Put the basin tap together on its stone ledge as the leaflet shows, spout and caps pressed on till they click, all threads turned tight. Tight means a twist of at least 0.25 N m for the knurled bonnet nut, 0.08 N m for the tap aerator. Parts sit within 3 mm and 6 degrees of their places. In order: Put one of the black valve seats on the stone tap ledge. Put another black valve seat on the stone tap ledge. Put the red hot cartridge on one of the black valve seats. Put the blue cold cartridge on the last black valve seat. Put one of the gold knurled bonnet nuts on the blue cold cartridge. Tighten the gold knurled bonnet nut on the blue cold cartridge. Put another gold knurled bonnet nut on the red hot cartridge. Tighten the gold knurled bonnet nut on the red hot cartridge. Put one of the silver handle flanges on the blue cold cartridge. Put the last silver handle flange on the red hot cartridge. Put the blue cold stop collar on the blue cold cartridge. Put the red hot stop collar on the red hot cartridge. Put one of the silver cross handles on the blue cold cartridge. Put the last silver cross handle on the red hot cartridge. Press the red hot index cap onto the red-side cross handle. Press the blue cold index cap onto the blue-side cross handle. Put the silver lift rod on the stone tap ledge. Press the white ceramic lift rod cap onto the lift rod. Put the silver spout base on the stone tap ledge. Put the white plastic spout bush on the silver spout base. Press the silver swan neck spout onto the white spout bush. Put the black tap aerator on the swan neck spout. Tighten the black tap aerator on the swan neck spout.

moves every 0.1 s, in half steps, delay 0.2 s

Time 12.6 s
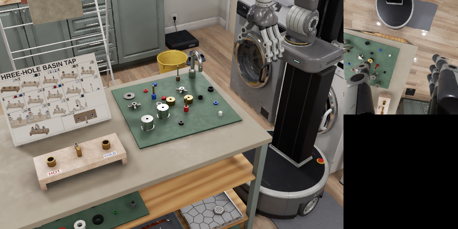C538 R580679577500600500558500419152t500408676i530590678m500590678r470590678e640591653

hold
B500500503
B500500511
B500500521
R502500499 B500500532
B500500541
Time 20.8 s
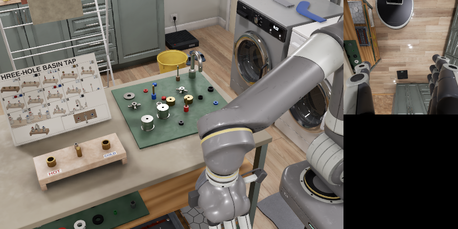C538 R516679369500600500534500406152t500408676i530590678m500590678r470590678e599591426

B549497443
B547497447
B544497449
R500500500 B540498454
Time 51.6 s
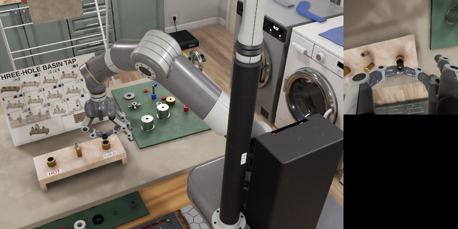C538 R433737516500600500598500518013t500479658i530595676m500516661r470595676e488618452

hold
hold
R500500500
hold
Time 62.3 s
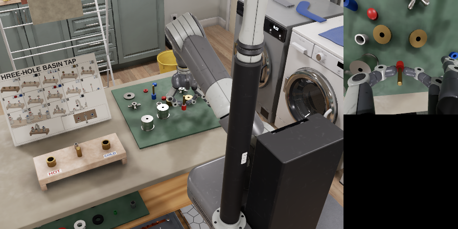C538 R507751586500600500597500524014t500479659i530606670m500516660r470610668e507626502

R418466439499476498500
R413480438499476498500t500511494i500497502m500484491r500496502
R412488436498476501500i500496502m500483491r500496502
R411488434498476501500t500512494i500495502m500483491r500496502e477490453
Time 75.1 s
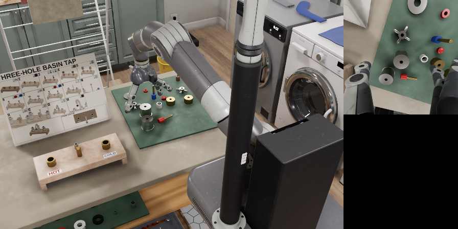C538 R466744583500600500573500569152t500408676i530625656m500590678r470624657e497632500

R504500500499504503500
R506500499497508504500
R506500499496510505500
R506502499496512505500
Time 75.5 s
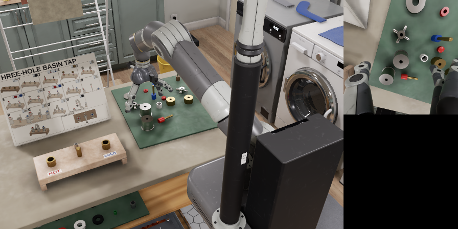C538 R467744583498600499575502566152t500408676i530625657m500590678r470624657e498632500

R508502498496514505500
R510500497496514505500
R509500500496514505500
R509502500496514505500
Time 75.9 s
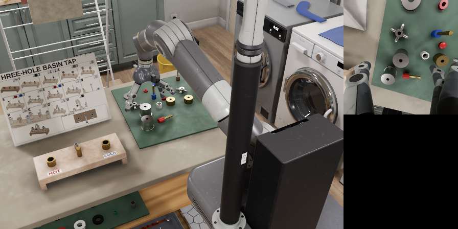C538 R468744583494600496581507558152t500408676i530625657m500590678r470624657e500632501

R508502498494514506500
R508500498493514504500
R509500500495514503500
R508502498496514505500
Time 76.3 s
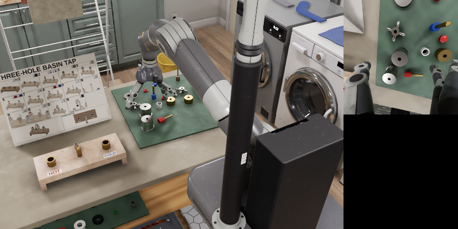C538 R470744582490599493587512549152t500408676i530625657m500590678r470624657e502632503

R508502498494514506500
R509500500493512504500
R509502500493512504500
R508502498495514503500
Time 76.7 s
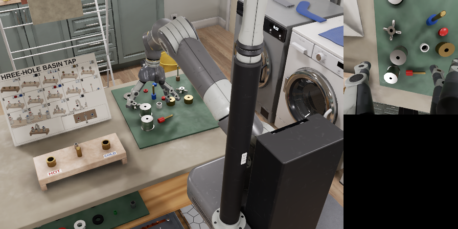C538 R472745582486599490591517538152t500408676i530625657m500590678r470624657e503632505

R508502498495514503500
R508500498493514504500
R508502498493514504500
R508502498493514504500
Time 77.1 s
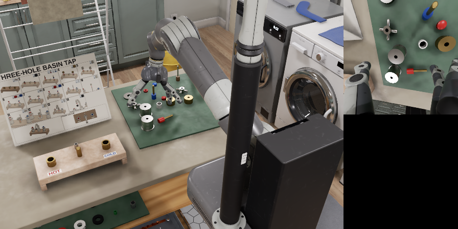C538 R473745582483598487594520528152t500408676i530625657m500590678r470624657e505632506

R508500498493514504500
R508500498493512504500
R508502498493512504500
R508502498493514504500
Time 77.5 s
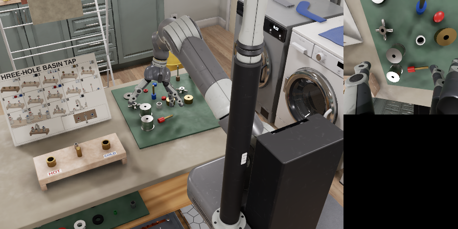C538 R475745581478596483596524516152t500408676i530625657m500590678r470624657e506632507

R509502500492514502500
R509500500492512502500
R508500498493512504500
R508500498493514504500
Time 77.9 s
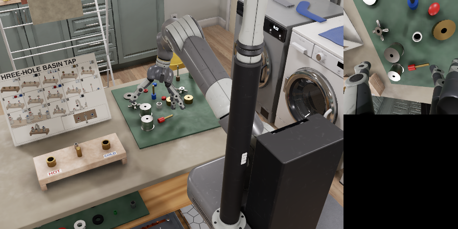C538 R477746581475595480596527505152t500408676i530625657m500590678r470624657e508633509

R508502498492514502500
R508502498492512502500
R509502500492512502500
R509500500492512502500
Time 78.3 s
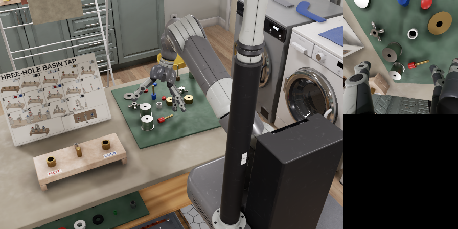C538 R478746580471593478596529493152t500408676i530625657m500590678r470624657e509633511

R508500498492512502500
R508502498492514502500
R508502498490514503500
R508502498489512501500
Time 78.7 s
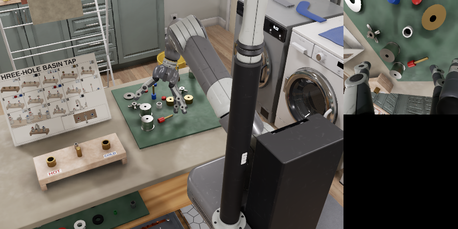C538 R480746580467591475594529482152t500408676i530625657m500590678r470624657e511634512

R509502500491512500500
R508502498492512502500
R510502497490512503500
R508502498489512501500
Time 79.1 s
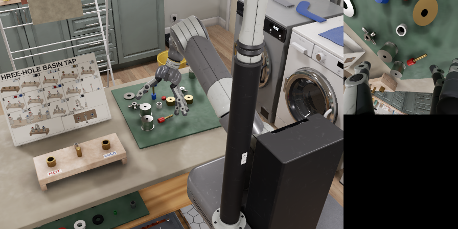C538 R481746580463589472591528471152t500408676i530625657m500590678r470624657e512635514

R507500501491512500500
R508500498492512502500
R510502497490512503500
R509502500489512501500
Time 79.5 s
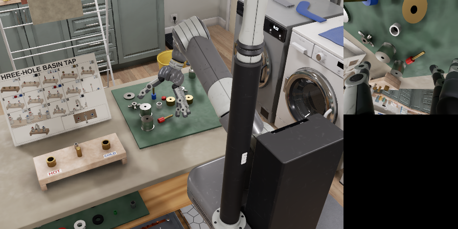C538 R483747580460586469588527460152t500408676i530625657m500590678r470624657e513636516

R504502500491508500500
hold
R502500499
hold
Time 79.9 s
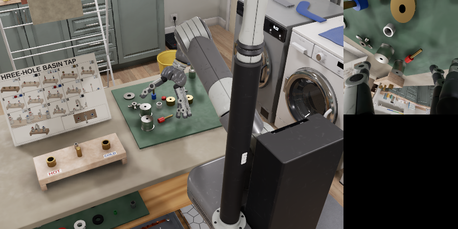C538 R484747579457584467584524452152t500408676i530625657m500590678r470624657e515638518

hold
R504500498496506500500e496504500
R508500498491510500500t500505500m500496500
R508502498489512501500t500512500m500488500
R506502499489512501500t500512500
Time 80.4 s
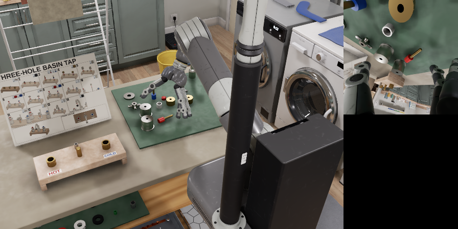C538 R485747579456583466583523449152t500408676i530625657m500590678r470624657e514639518

R508502498489512501500t500510499m500490499
R508502498489512501500t500508499m500490499
R508502498488510499500t500507500m500489500
R508502498488510499500t500506500m500488500
